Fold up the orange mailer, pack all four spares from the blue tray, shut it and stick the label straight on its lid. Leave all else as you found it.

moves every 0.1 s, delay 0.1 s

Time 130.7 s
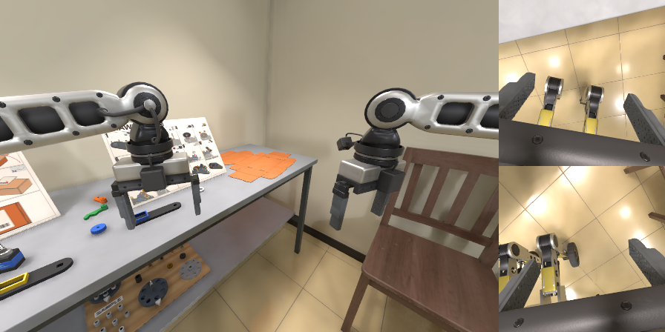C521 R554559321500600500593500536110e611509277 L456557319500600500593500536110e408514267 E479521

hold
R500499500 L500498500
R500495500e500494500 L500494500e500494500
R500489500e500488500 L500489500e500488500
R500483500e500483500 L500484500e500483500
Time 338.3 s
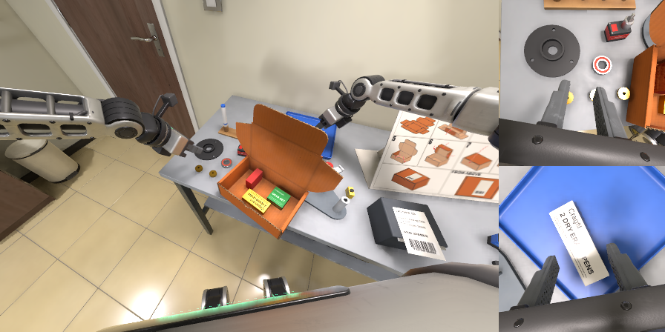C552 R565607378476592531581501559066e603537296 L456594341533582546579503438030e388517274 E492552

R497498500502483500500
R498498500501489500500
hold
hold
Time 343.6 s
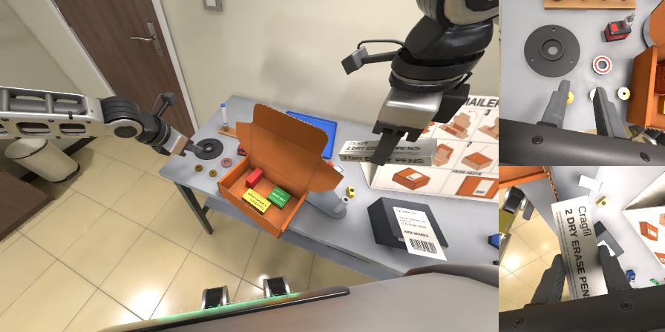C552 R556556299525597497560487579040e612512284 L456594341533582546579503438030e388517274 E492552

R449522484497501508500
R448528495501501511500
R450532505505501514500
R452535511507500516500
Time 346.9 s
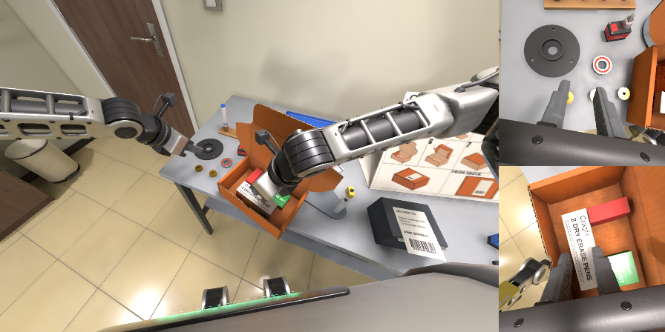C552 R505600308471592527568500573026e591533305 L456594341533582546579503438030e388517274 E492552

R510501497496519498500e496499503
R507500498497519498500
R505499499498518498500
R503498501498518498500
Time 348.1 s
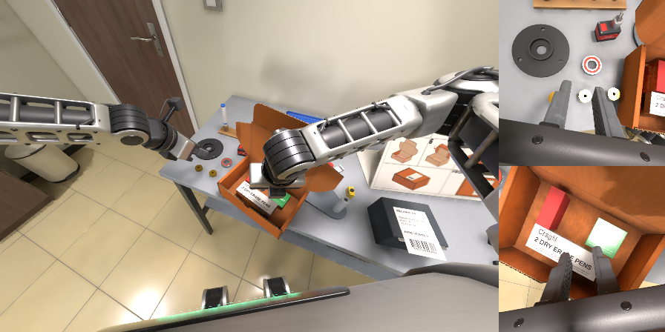C552 R512600309499595531600501499026e581537310 L462595337535581547579502438027e389519275 E492552

R509504499499519501500 L521505488
R513505495499518500500 L521505488501500498500
R516504492499518500500 L521505489501500498500
R519502488499519500500 L519506489501500498500
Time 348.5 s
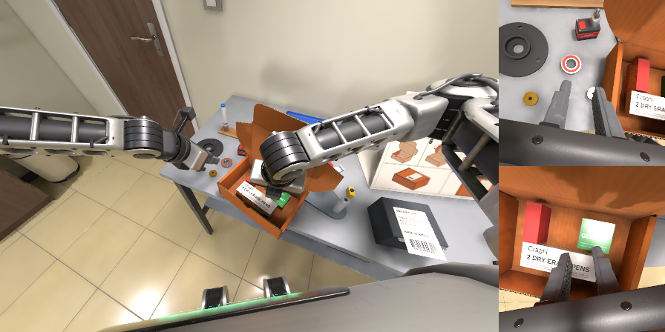C552 R516602308508595529596501471026e581539310 L471597332538579549578501438027e391524278 E492552

R522501485499519500500e511503494 L517507489501500498500
R527499481500519499500e515501493 L517508489
R529498478499517499500e518502490 L516508490501500499500
R519498485499511500500e513500493 L510505494
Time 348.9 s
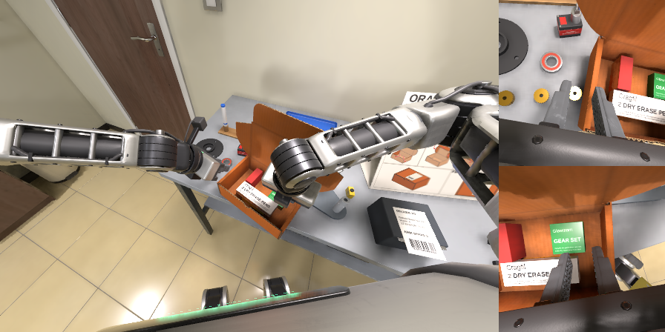C552 R525602302516596525584501445026e586541307 L479600327540577550578500438027e394530280 E492552

R507499494 L503502498
hold
hold
R502511504506500495500 L504508505
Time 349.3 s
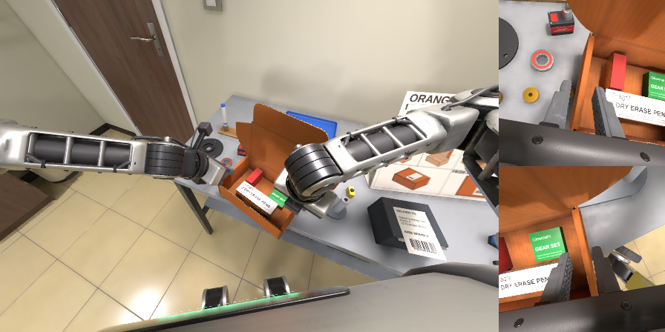C552 R530601298518596523578500437026e590541305 L482601326540577550578500438027e395533281 E492552

R504522507511500490497 L508516510500500500497
R505526507514500488500 L510520513
R505525506514500489500 L510519513
R505525505514500489500 L510518512e515510509
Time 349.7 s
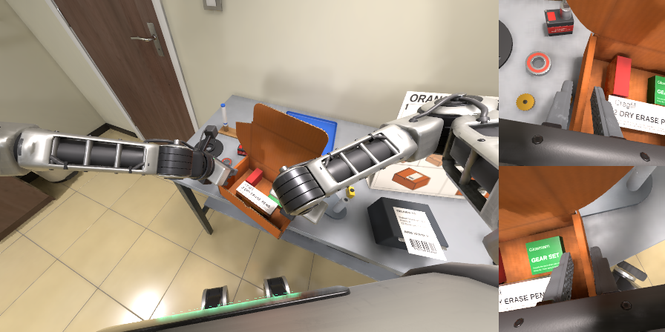C552 R532609300529589535578499437023e582547308 L484607329540577550578499438024e398536284 E492552

R504523505513499489500 L509518512
R502514503509499493500 L509519512
L509518511
L506510507
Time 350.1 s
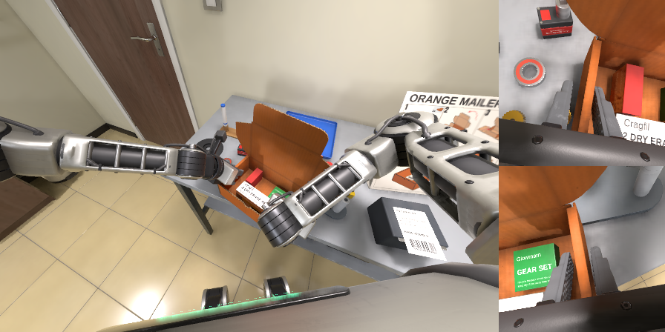C552 R533618302540577550578500438023e571555309 L488615335540577550578500438024e404541287 E492552

L502503503
L500500500
R500500500500500500477 L500500499500500500476
hold
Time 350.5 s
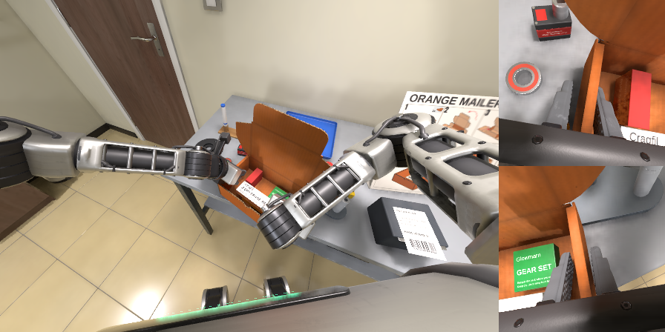C552 R533618302540576551578500438023e571555309 L490617337540577550578500438024e407543288 E492552

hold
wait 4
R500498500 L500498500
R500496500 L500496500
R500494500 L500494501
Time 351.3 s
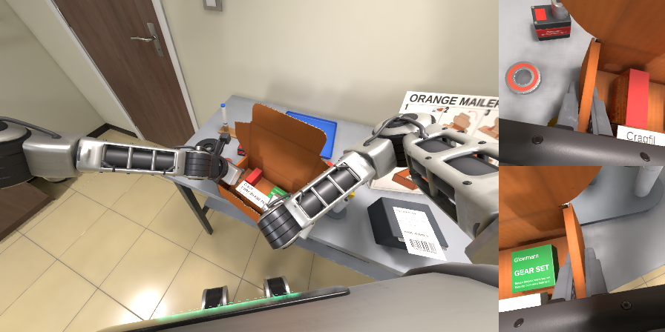C552 R533618302540576551578500438009e571555309 L490617336540577550578500438009e407543288 E492552

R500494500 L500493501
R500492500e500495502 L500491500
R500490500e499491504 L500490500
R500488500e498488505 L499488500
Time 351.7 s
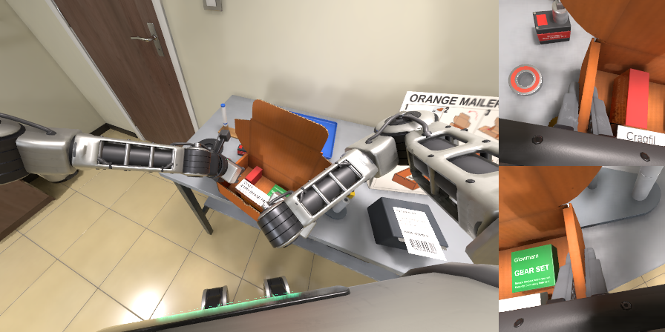C552 R533615302540576551578500438009e572554309 L490615337540577550578500438010e406542288 E492552

R500487500e498487505 L499488500
R499487502500499501500e499488503 L497487500500499500500
R497486504500496501500 L493487499500496501500
R494485511500491501500 L484486497501491501500
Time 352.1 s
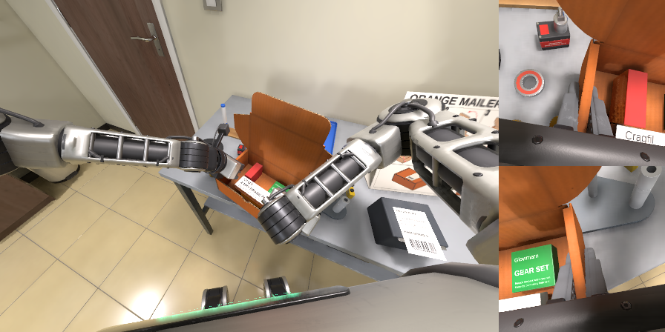C552 R533610303540577550579499438009e571549311 L490609336540577550579499438009e405538288 E492552

R491486517501486501500 L475487495501486500500e484497490
R488487521501483501500 L472489493500483500500
R487488522500482501500 L471490493500482500500
R485490523500482501500e508476500 L472491492500482500500
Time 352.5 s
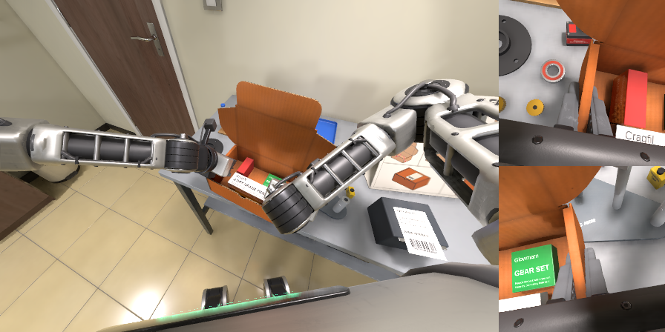C552 R530604309530577557589500454009e573541312 L481604334530577557589500454009e399536285 E492552

R484491522501483501500e508478500 L473492491501483500500
R484493522501483501500e509483498 L475493491501483501500
R483494522500483501500e508485497 L477495490500483501500
R483495521500484501500e507485497 L479496491500484501500
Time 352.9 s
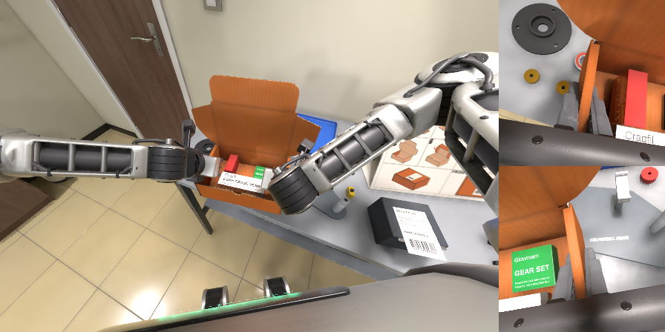C552 R523601319514576563598499479009e576532312 L469600330514576563598500479009e394537281 E492552

R483496519500485501500 L480497491500485500500
R484498517500486501500 L482499491500486500500
R485498516500487501500 L485499491500487501500
R486499514500489501500 L487499492500489501500
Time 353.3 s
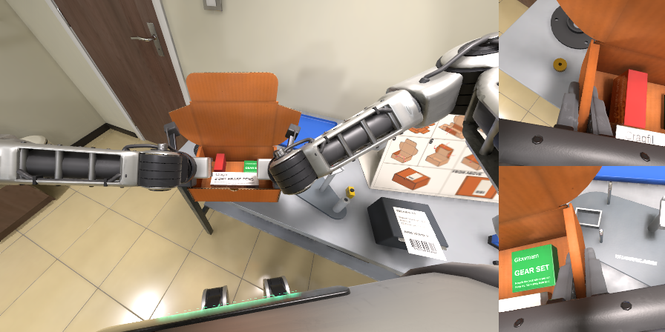C552 R516599327499577564600499502009e579527311 L461599326500577564600499502009e392538279 E492552

R488499511500491501500 L489499494500491501500
R493499506500495501500 L494500496500495500500
hold
R500499500
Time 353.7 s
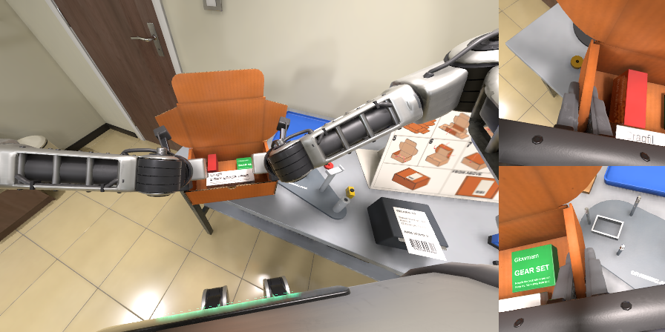C552 R511599332491577564599500515009e580526311 L456598324491577564599500515009e392540278 E492552

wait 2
B497500505
B493500513
B487500523
L499500499 B482500532
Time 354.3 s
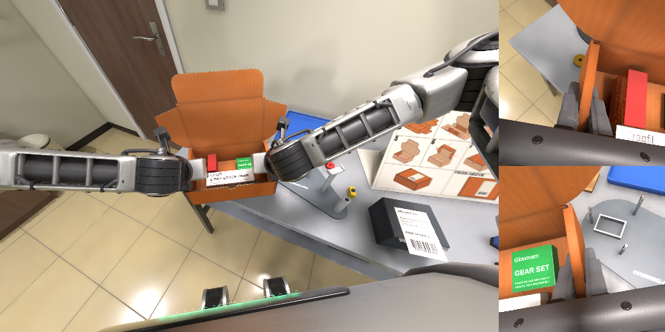C552 R511599332491577564599500515009e579526310 L456599324491577564599500515009e392540278 E492552

R499499499 B476499541
B472498549
L499500499 B468498557
B464498564
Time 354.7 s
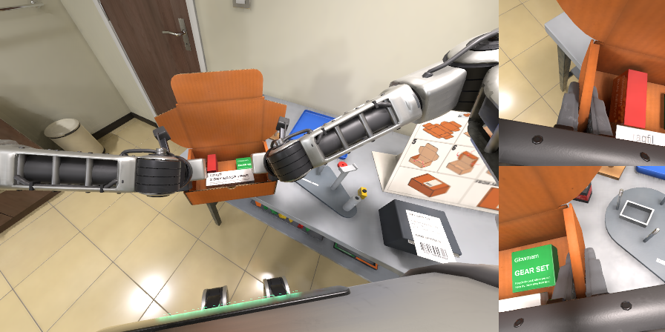C552 R511599332491577564599500515009e579526311 L456599324491577564599499515009e392540278 E492552

R499499500500499501500 L499500499500499501500 B461498569
B458497574
B456497578
B455497581
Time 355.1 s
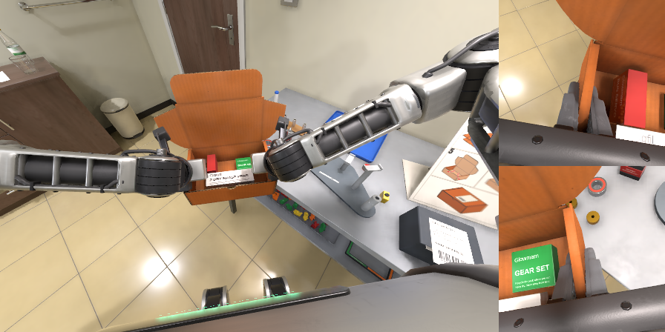C552 R511599332490577564599500515009e579526311 L456599323490577564599500515009e392540278 E492552

L499499500 B454497582
Le500497501 B454496582
B454496582
B455496580
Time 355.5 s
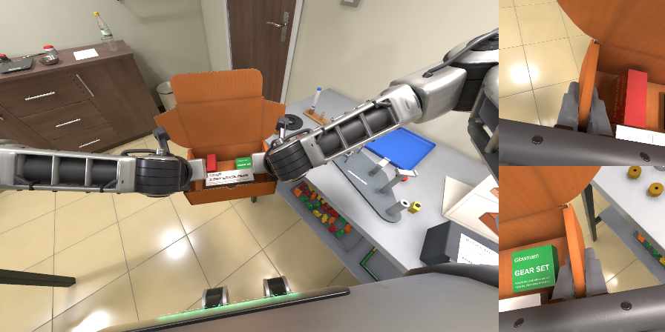C552 R511599332490576564599500515009e580526311 L456599323490577564599500515009e392539278 E492552

B456497577
B459497573
B462498569
B465498563
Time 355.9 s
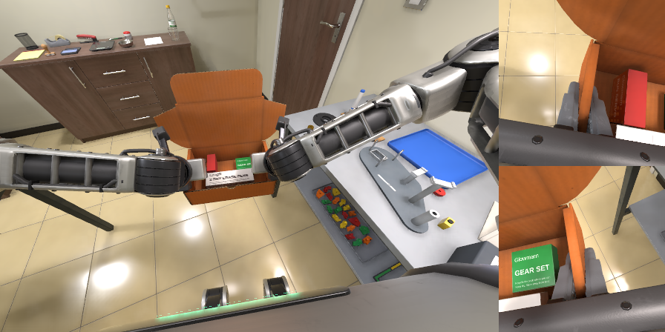C552 R510599332490576564599500515009e579526311 L456598324490577564599500515009e392539278 E492552

B469499555
B473499547
R501499500 L501501501 B478499540
B483499531
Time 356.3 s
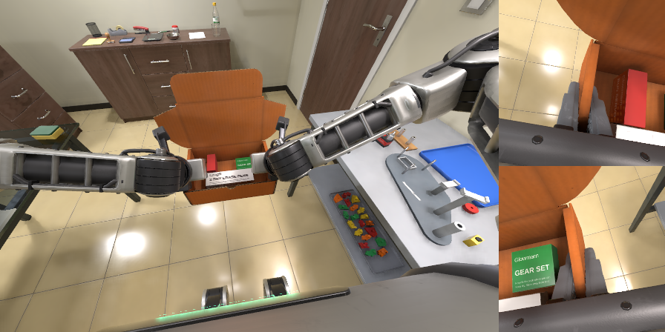C552 R510599332490576564599500515009e579526311 L456598324490576564599500515009e392539278 E492552

R501499500500500501500 B488500521
L500500501500500500500 B493500512
R501500499 B496500504
R501500500500500501500 B495500500
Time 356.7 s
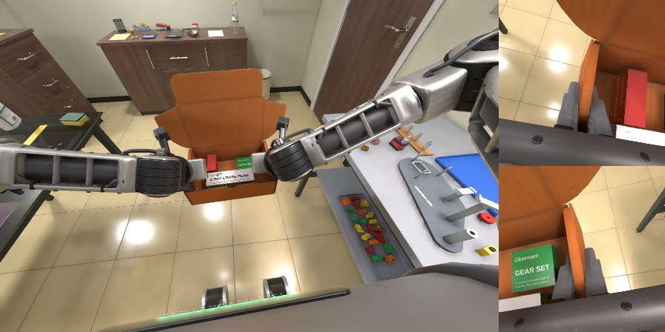C552 R511599332491576564599500515009e579526311 L456599324491576564599499515009e392539278 E492552

L500500500500500501500 B489500499
B482500500
B475500500
B469500500
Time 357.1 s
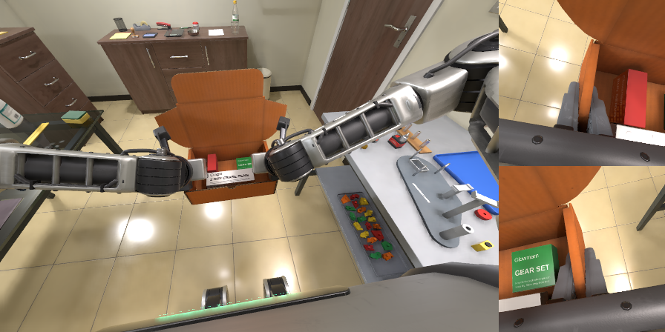C552 R511599332490576564599500515009e580526310 L456599324491576564599500515009e392539278 E492552

B464500500
B458500501
B453500501
B448500500
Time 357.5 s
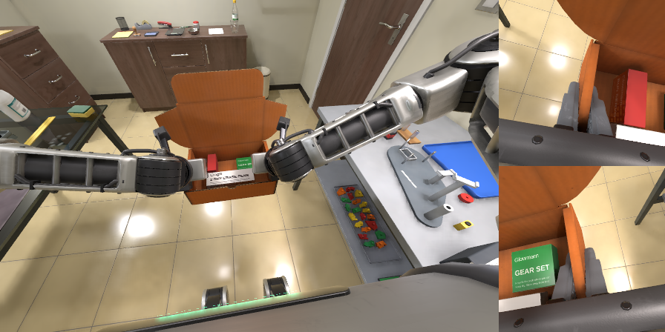C552 R511599332490576564599500515009e580526310 L456599324491576564599500515009e392539278 E492552

B444500499
B440500500
B436500500
B433500500
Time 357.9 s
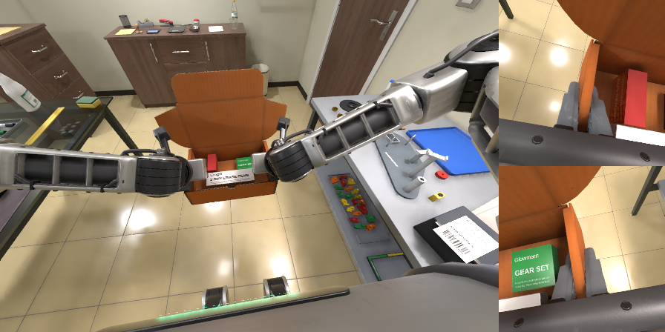C552 R511599332490576564599500515009e580526311 L456599324491576564599500515009e392539278 E492552

B430500500
B428500500
B427500500
B426500500
